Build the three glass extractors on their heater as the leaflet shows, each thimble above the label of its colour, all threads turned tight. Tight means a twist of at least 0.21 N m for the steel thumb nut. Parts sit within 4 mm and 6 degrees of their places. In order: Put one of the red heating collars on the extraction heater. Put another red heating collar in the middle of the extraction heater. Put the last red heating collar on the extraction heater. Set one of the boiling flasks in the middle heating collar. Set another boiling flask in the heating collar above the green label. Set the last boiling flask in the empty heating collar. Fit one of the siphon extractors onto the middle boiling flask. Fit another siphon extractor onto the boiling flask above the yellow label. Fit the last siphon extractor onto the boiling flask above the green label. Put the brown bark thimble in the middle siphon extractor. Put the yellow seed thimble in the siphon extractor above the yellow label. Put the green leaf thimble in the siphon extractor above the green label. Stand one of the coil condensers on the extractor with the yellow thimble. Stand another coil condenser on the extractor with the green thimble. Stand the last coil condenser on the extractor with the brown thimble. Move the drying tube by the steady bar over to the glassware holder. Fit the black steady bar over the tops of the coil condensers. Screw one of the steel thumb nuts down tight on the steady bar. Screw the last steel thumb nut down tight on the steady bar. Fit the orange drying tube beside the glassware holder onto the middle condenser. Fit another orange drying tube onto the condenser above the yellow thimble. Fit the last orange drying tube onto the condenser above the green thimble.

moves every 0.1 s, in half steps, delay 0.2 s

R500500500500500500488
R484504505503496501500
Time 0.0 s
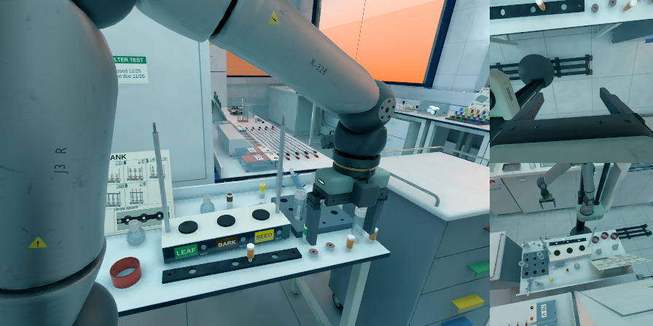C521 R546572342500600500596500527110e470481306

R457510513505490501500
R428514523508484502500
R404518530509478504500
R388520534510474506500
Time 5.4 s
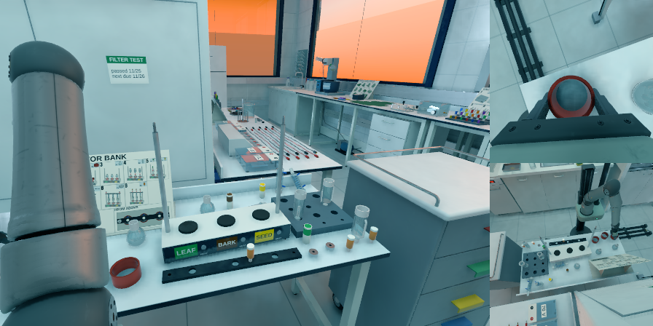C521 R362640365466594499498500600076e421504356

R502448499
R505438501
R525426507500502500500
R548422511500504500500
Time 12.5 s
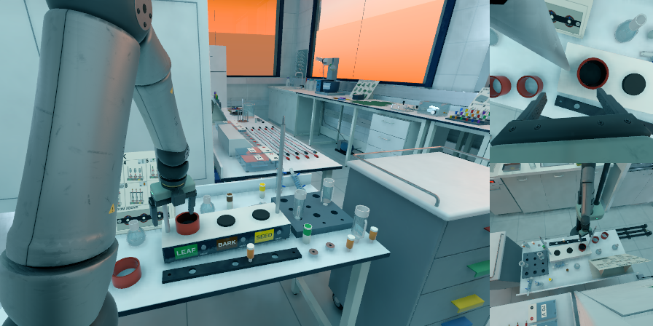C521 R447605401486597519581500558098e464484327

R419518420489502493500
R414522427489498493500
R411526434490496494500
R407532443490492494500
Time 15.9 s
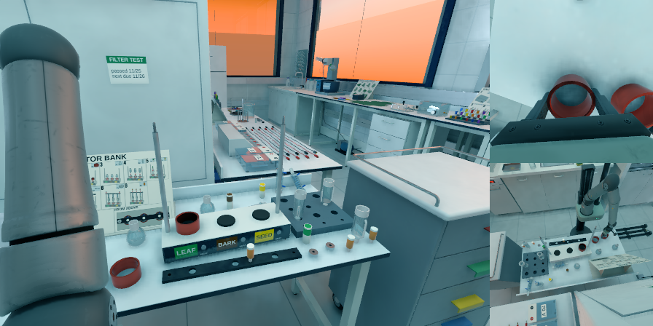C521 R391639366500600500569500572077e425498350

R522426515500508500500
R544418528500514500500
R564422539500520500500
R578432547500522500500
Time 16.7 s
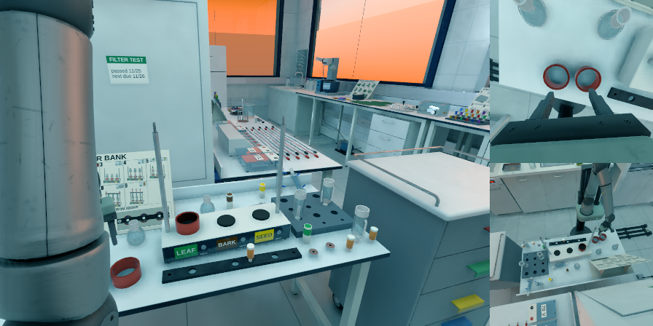C521 R410610377499600500581500558067e446484329

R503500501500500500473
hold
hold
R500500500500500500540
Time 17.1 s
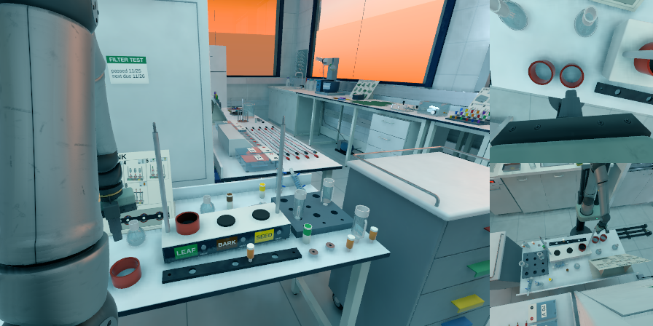C521 R418607381499600500584501554000e449483326

R500500500500500500540
R500500500500500500540
R500500500500500500540
R500500500500500500540
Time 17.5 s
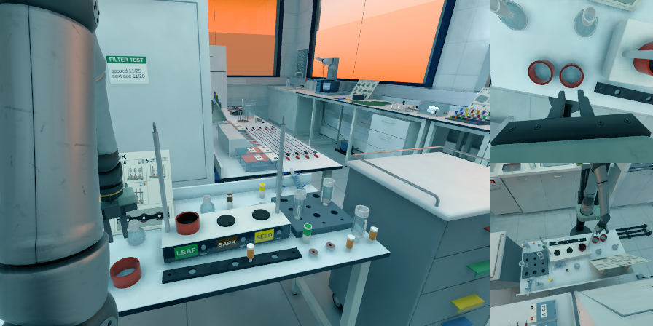C521 R418607381499600500584501554039e449483326

R500500500500500500520
hold
hold
hold
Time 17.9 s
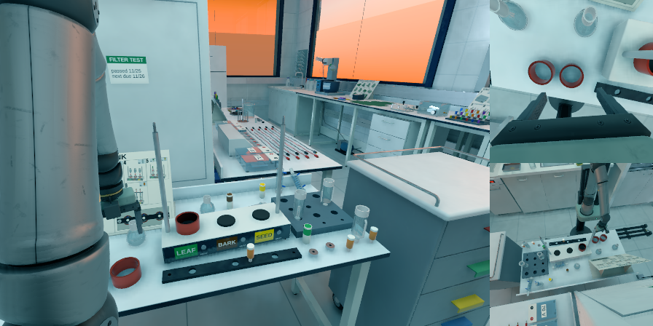C521 R418607381499600500584501554098e449483326

hold
R477516492500490500500
R454532485500480500500
R433546481500472500500
R423554475500466500500
R427552477500468500500
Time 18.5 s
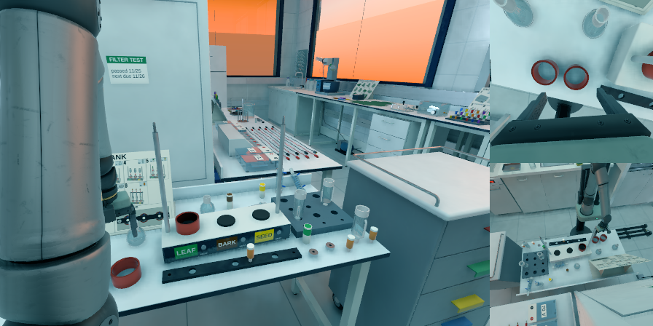C521 R413611380499600500580501560098e448484330

R441540481502474499500
R460526486502482499500
R474516492500488500500
R489508497
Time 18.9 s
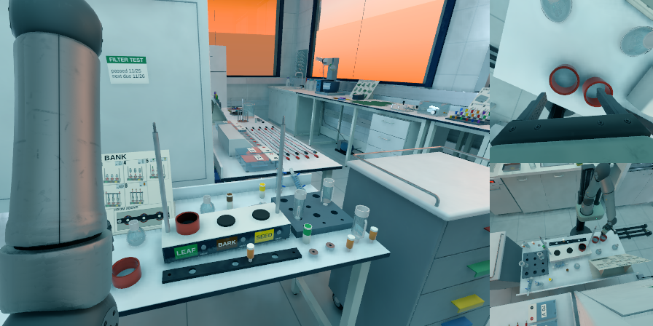C521 R398621375500600500564500577098e440490341

hold
hold
hold
hold
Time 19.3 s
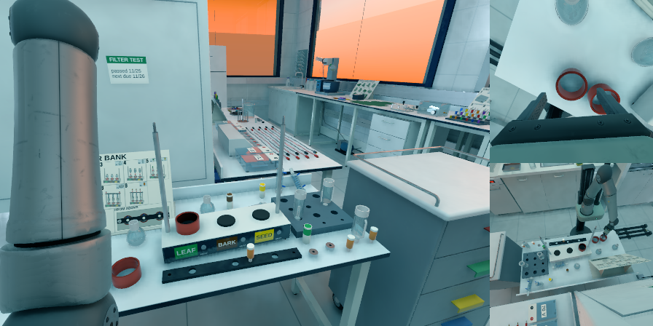C521 R395624374500600500560500580098e437491344

R501530502
R501558502
R500566500
R502560499
R500546500
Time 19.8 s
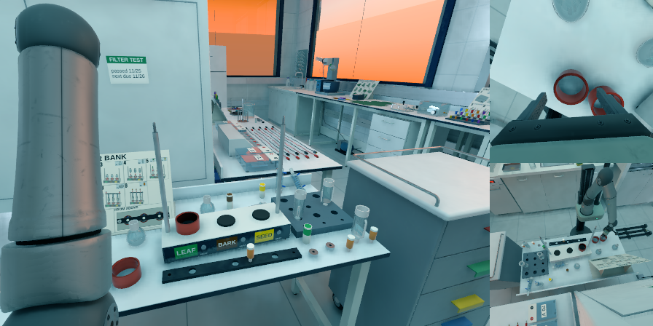C521 R395630374500600500560500580098e434494348

R500530500
R500514500
hold
hold
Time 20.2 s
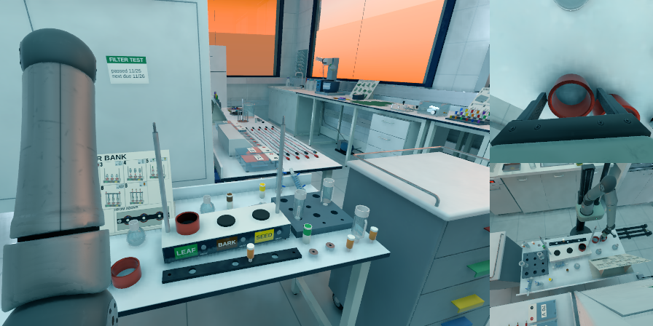C521 R395641374500600500560500580098e428500354

hold
R500500500501500502460
R500500500501500502460
R502500499500500500460
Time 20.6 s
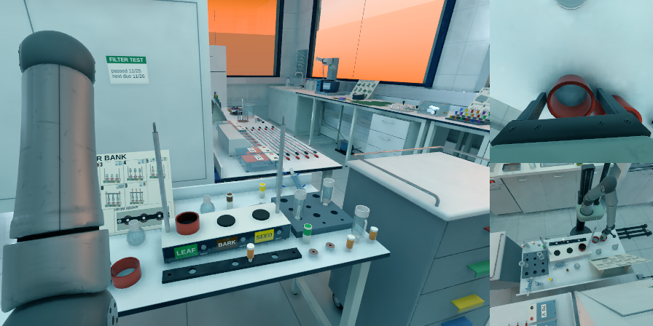C521 R395641374500600500560500580098e428500355

R500500500499500498490
R500488500500500500490
R500468500500500500490
R502450499
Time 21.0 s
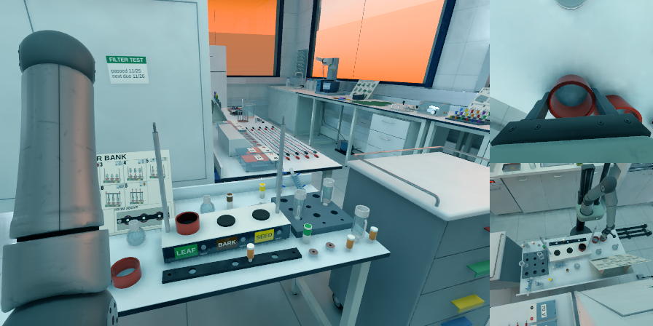C521 R395641374500600500560500580078e428500354

R504440500
R523432503
R550424506
R576426512500502500500
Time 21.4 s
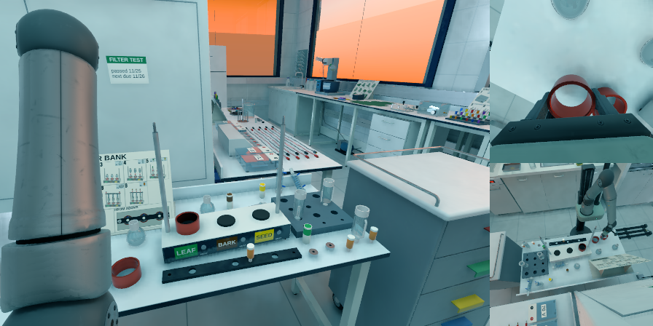C521 R397627374500600500560500580078e437492346

R595432517
R605442522
R609450532
R608458544499498498500
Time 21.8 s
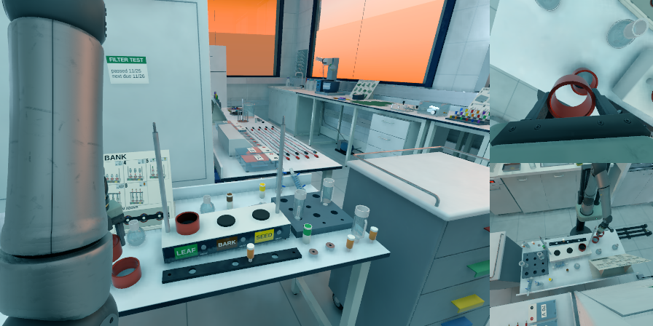C521 R414614377500600501560500580078e447485333

R607466554499494498500
R605474562500494500500e540506509
R603482570500494500500
R600488574502494499500
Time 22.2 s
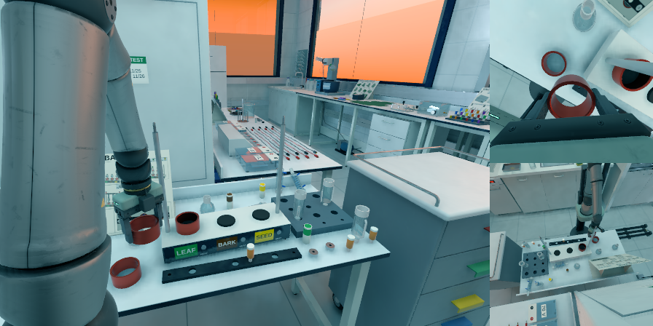C521 R438605387500600500558500581078e455483325

R597496576502494499500
R596506579
R594516582
R588526581501504497500
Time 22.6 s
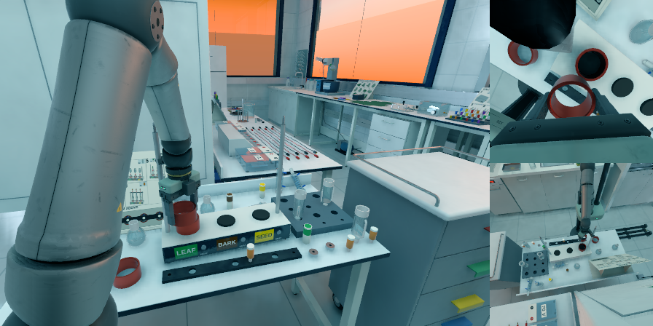C521 R460603403499600500555500584078e465486332

R583534579501508497500
R571542572502508499500
R555546556502506499500
R534540538
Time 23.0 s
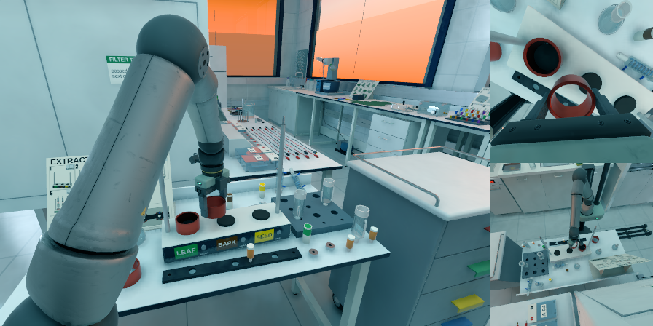C521 R481611423500600499558501581078e479499350

R515530522
R505518509500502500500
R499508503
R498502501500500500500
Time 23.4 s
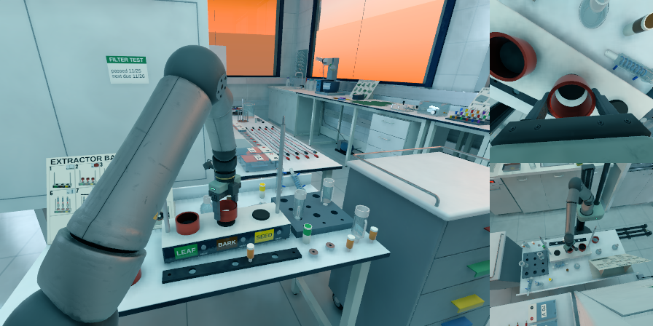C521 R486618428500600500559500580078e482505355

hold
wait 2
R499500498
R499504498
R499506498501500502500
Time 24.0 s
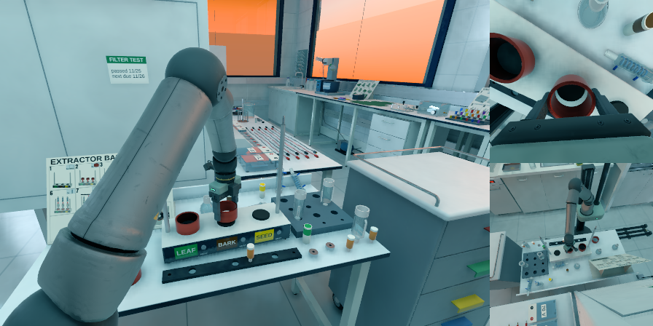C521 R486618428500600500560500580078e482506356

R498506501
R498506501
R498508501
R500508500
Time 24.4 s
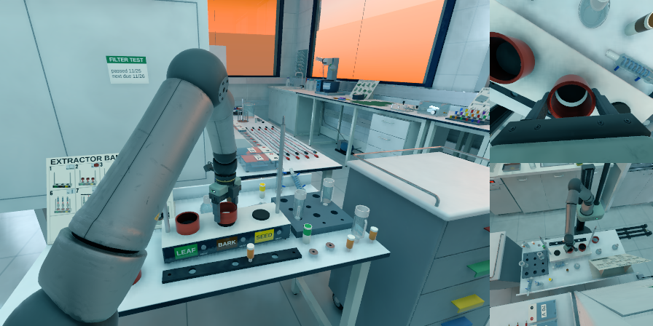C521 R486620428500600500560500580078e482506356

R502508499
R502508499
R500510500
R500510500
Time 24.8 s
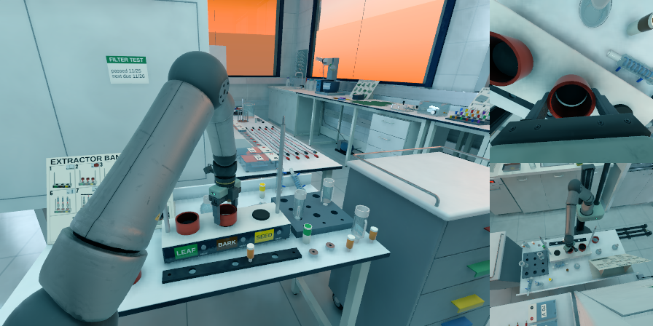C521 R486622428500600500560500580078e483507357

R500508500
R500506500
hold
hold
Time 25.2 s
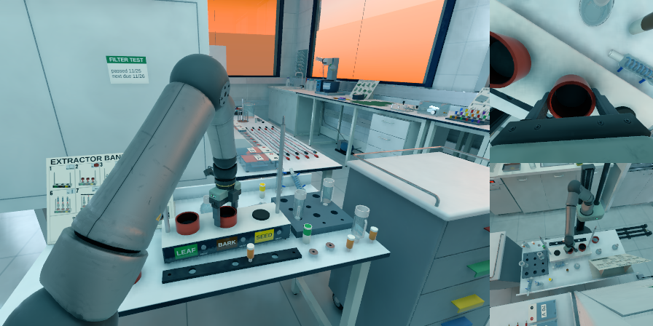C521 R486624428500600500560500580078e483508358

R500500500
hold
hold
hold
R500500500500500500520
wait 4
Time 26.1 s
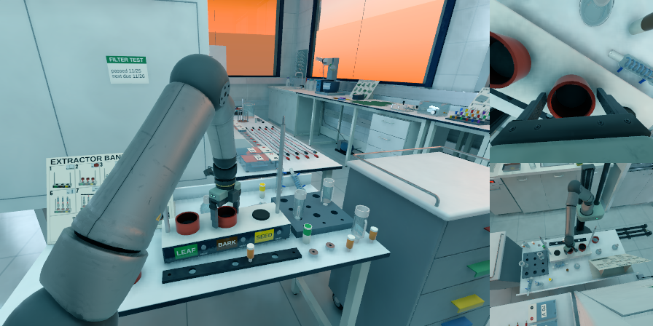C521 R486624428500600500560500580098e483508358

hold
R500474500500502500500
R499444498501506502500
R497422495501518502500
R496418493501530502500
R490432487504538502500
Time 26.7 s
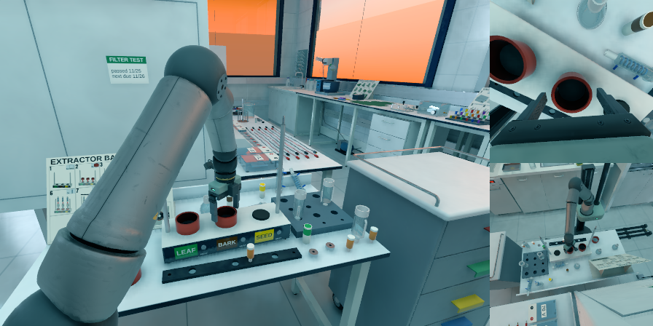C521 R486616428499600501563500578098e482505355

R484456479505542504500
R463474464505542504500
R441484446505540504500
R425492430505534504500
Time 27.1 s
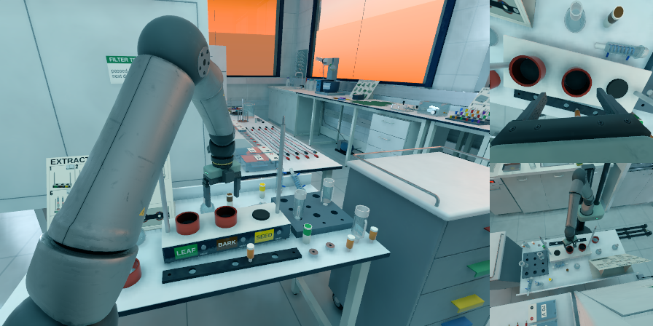C521 R481602423497600505585500553098e474494344

R418500422504528502500
R412504419505524501500
R410508420505522501500
R411516422501518502500
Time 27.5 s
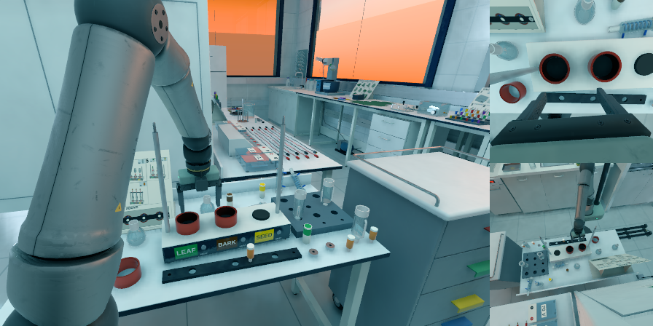C521 R466601409497600509594500533098e466487334

R408522428501514502500
R405530435498510501500
R403540443496504500500
R406552457493498500500
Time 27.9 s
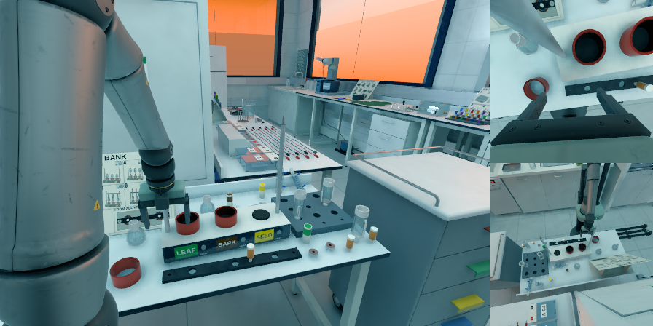C521 R445605392498599512598500521098e455482323

R410558469490494499500
R425556481487492498500
R442548492487490498500e484528569
R462534499493492500500e490522552
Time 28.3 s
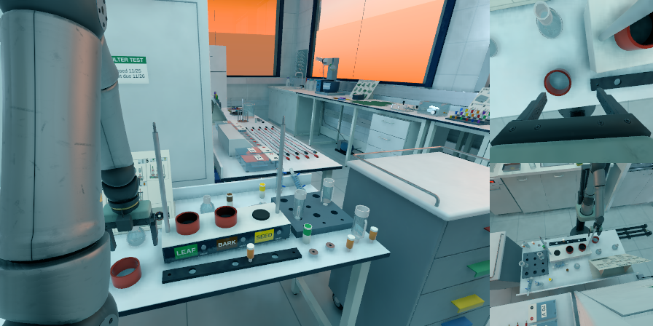C521 R425617383499600506597500522098e449484330

R478522501496496500500e492514530
R491510501e496508514
hold
hold
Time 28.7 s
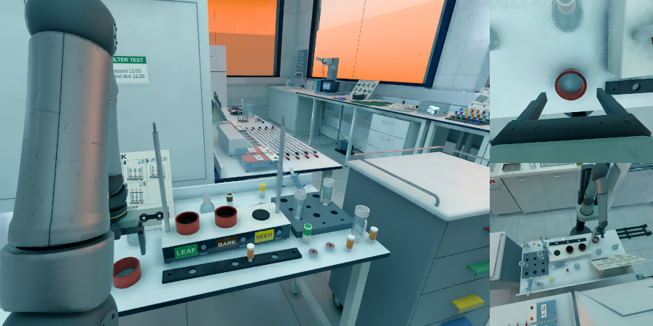C521 R418624382500600500596500527098e446489341

hold
hold
R500530500
R500558500
R498566501
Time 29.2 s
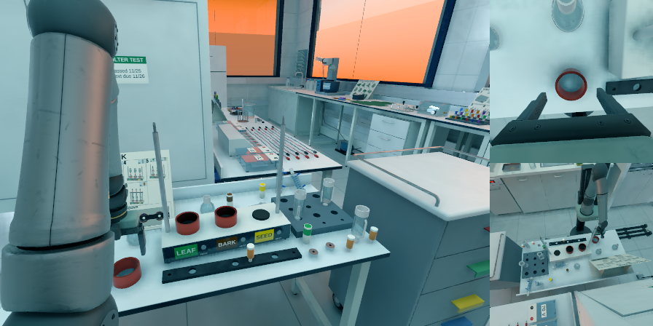C521 R418624382500600500596500527098e446489342

R499558498
R500546500
R500530500
R500514500
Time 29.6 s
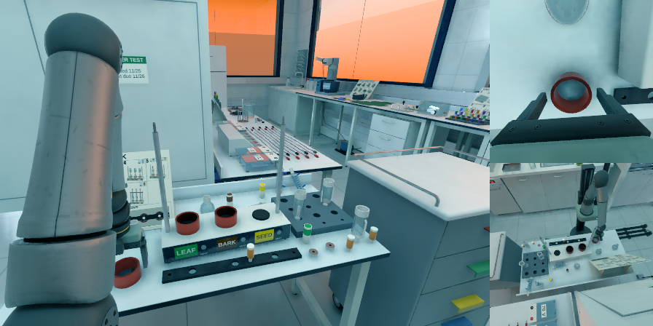C521 R418638382500600500596500527098e440497354

hold
hold
R500500500500498500500
R500500500
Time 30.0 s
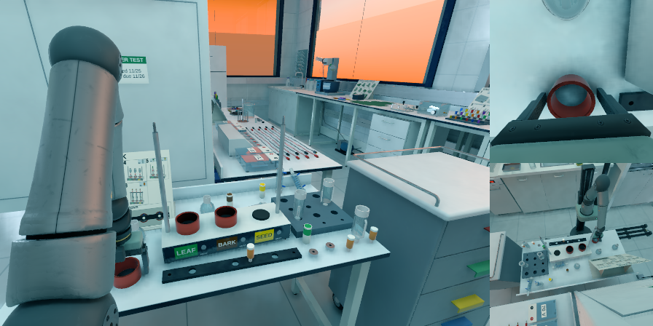C521 R418641382500600500596500527098e439499355

hold
R500498500500500500460
R500500500500500500460
R500500500500500500460
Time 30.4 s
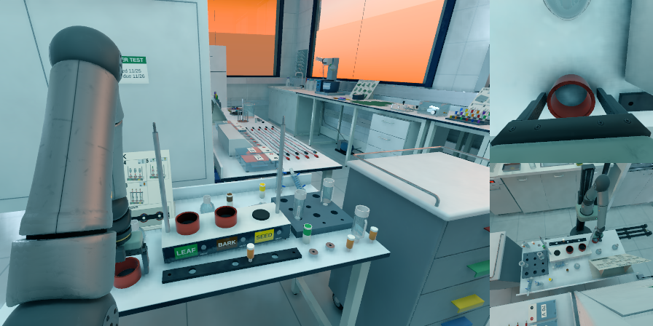C521 R418641382500600500596500528093e439499355

R500500500500500500490
R500498500500500500490
R500480500500500500490
R500460500
R502448499
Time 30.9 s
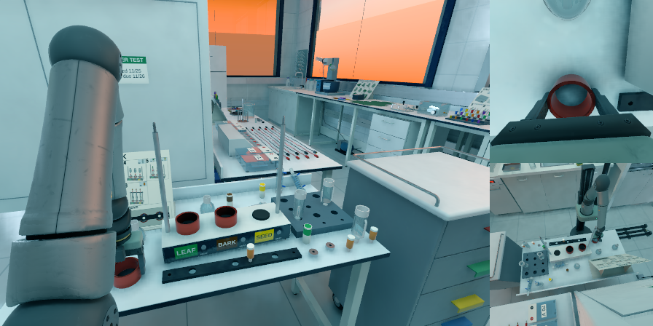C521 R417639383500600500596500528078e440497354

R506438503500502500500
R528426509500506500500
R553420516500508500500
R576424523500510500500
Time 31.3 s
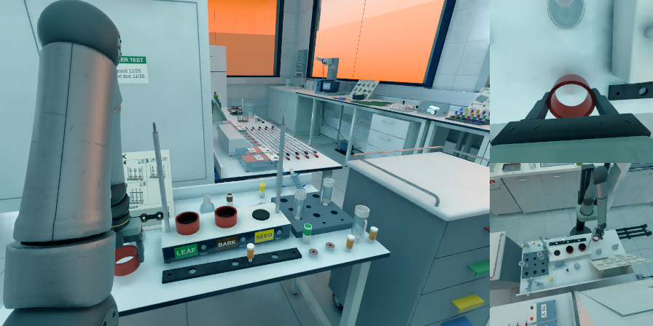C521 R419628383500600500596500526078e444492347

R590432529500514500500
R599444535499518498500
R602454541499520498500
R606464543500522500500
